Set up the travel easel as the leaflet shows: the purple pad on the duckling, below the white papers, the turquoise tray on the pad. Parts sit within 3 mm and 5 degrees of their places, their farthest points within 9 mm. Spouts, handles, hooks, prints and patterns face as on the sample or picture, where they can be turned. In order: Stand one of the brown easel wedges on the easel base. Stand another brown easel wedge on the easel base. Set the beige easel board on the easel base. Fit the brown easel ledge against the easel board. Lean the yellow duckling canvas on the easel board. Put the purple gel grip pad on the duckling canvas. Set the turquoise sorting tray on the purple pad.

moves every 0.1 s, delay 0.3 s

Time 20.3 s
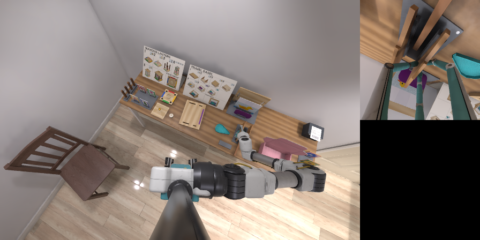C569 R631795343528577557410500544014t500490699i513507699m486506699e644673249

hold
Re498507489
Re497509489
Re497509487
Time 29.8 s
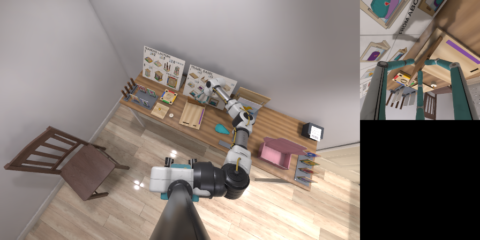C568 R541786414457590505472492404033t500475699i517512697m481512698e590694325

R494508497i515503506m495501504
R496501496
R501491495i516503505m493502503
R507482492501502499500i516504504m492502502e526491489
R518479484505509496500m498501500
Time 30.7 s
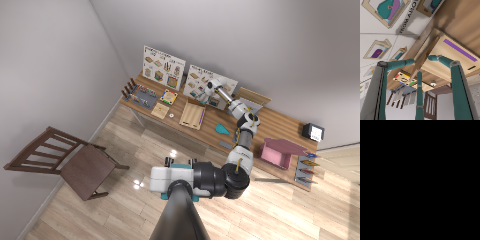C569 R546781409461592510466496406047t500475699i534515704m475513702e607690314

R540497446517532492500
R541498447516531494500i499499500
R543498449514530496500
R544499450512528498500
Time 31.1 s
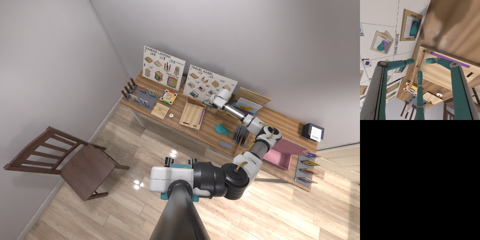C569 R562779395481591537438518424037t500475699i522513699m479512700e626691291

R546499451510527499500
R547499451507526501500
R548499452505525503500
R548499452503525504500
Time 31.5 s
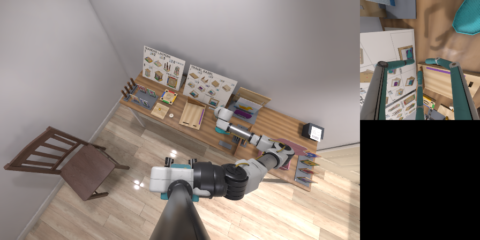C569 R579779379502584554417532454036t500475699i521512699m479512700e635692271

R548499452502524505500
R548499452502524507500
R549498452502523508500
R549498452503523509500
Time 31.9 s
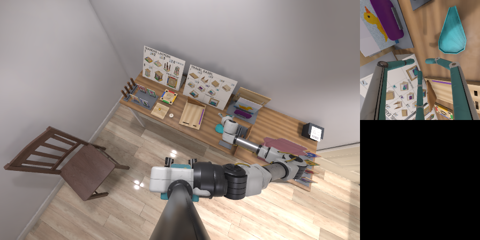C569 R597778362516581556406530483036t500475699i521512699m479512700e641683258

R549499451504522509500
R549499451506522510500
R548499452507521510500
R544499456509518509500
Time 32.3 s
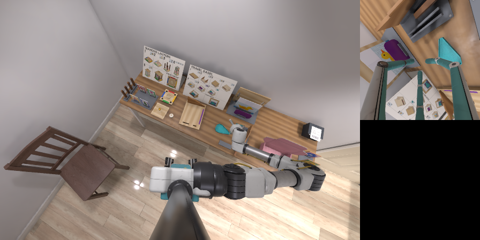C569 R615778346524581553403521511036t500475699i521512699m479512700e646667247

R538499461509515508500
R528500470508511506500
R518500479506508505500
R509499489
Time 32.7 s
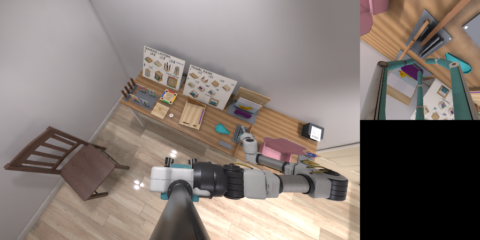C568 R632778330528579555407508536036t500475699i521512699m479512700e647651243

hold
hold
hold
hold
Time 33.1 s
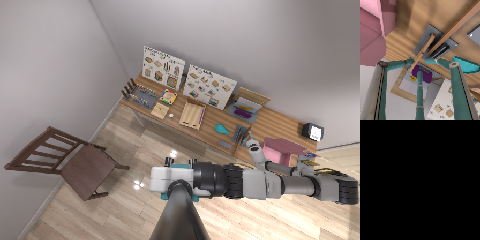C568 R638778324528577558410500544036t500475699i521512699m479512700e646647242

hold
R498499501
hold
R498499501
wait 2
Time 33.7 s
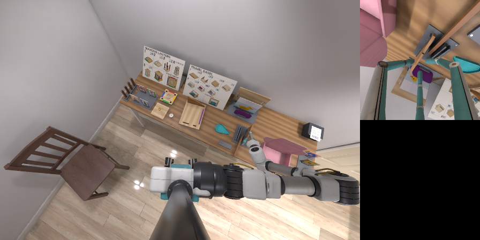C568 R638778324528577557410500544036t500475699i521512699m479512700e646647242

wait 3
R501505505
R504512511
R508523519
R511530523
R511531523
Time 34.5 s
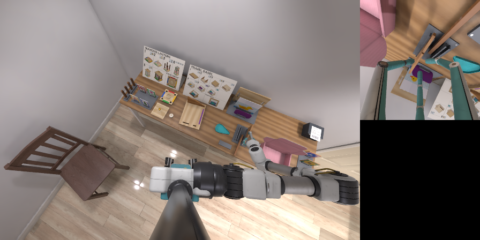C568 R639779325528577557410500544036t500475699i521512699m479512700e646650242

R510526519
R508519514
R506513509
R504507505
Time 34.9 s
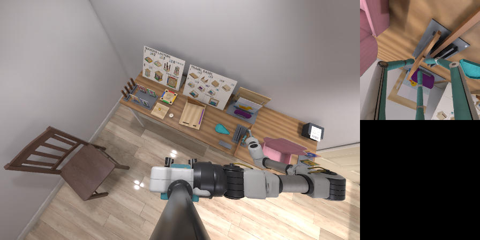C568 R643790332528577557410500544036t500475699i521512699m479512700e646661244

hold
hold
hold
Rt500508501i492496500m508495500
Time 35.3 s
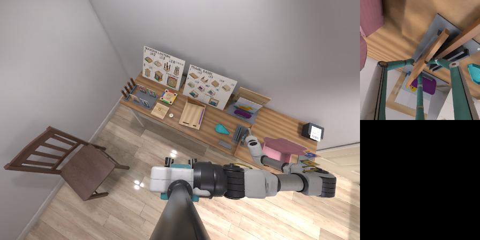C568 R645795336528577557410500544036t500475699i521512699m479512700e645666245

Rt500512499
Rt500513498
Rt500514497
Rt500512498i499498500
Rt500512497i499497500m501499499
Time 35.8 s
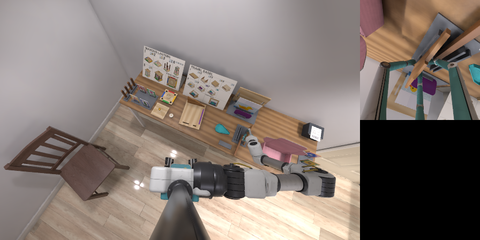C568 R645795336528577557410500544020t500485699i514509700m486508700e645666245

Rt500514495i498495499m501497498
Ri497493499m501493498
Ri497490498m501490498
R498498500t500512496i496488497m502486497
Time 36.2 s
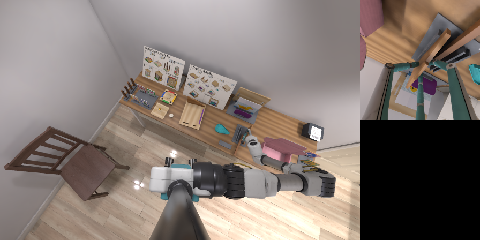C568 R645795336528577557410500544015t500493698i514510700m486511700e645666245

Ri496486496m503484497
hold
hold
R499491499
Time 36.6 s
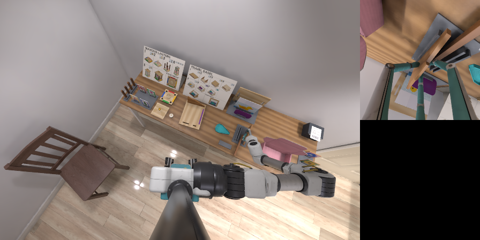C568 R645795336528577557410500544014t500493698i514509700m486510699e645666245

R498482499
R496472500500499499500
R490467502500497498500
R475470505499491496500
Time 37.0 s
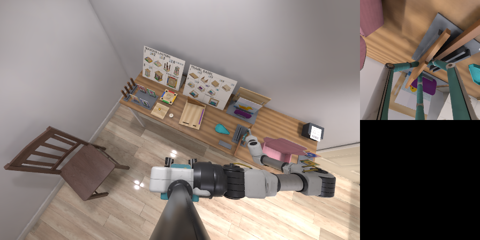C569 R645794336528577557410500544014t500491699i513508699m486508699e646664245

R459476508497486494500
R445483510496482492500
R438488512496480491500
R434491512496480491500
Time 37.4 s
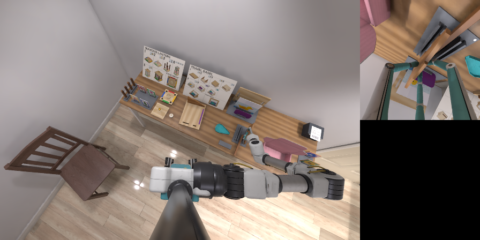C568 R640784337527577558408503538014t500491699i513508699m486508699e646658244

R433494513496480491500
R433497513496479492500
R433499513497478494500e495530512
R434500513498478496500e494528514
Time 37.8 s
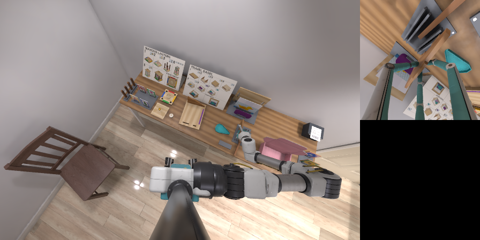C568 R619780341521577560402514515014t500491699i513508699m486508699e646665246

R434502513499477497500
R434503513499477498500
R435504513500477499500
R435504513500477500500
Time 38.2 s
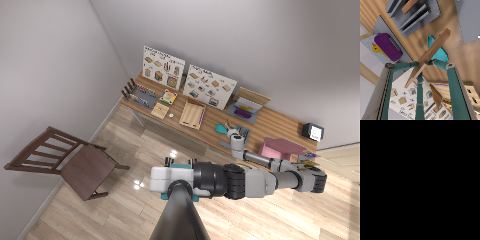C569 R595780346510578561403522489014t500491699i513508699m486508699e643677251

R435505513499476501500
R436505513499475502500
R436505514499473503500
R437505514498471505500
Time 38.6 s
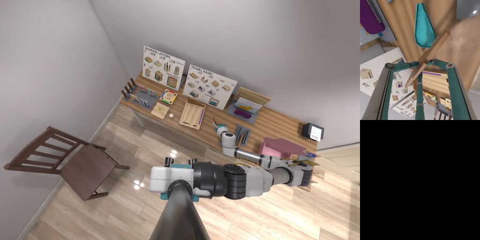C569 R571782351494579561410523462014t500491699i513508699m486508699e639688257

R437504515496470507500
R437504516495469509500e488497548
R438503517494468509500e485489559
R444502516493470509500
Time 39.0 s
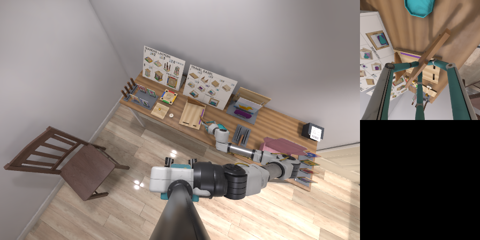C569 R548785355471579554427518434014t500491699i513508699m486508699e635694268

R453500513493473508500
R466499509495480506500
R478499506497487503500
R488499501498493501500
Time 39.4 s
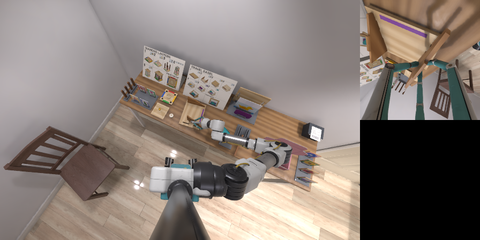C569 R525786359446578532455505411014t500491699i513508699m486507699e629690289

R494499499
hold
hold
hold
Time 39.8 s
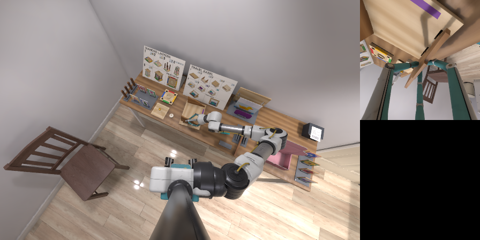C569 R518786361439576520469500405014t500491699i513508699m486507699e625685298

hold
hold
R499499498
R499499497
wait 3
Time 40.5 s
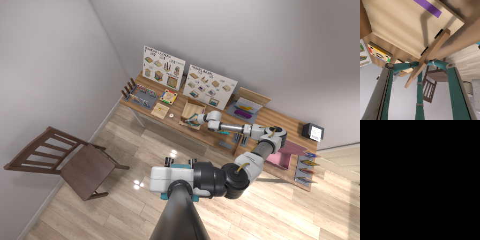C569 R518787360439577520469500405014t500491699i513508699m486507699e625685298

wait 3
R498504499501501499500
R498509498503501499500
R498512497503501499500
R499512497503501499500
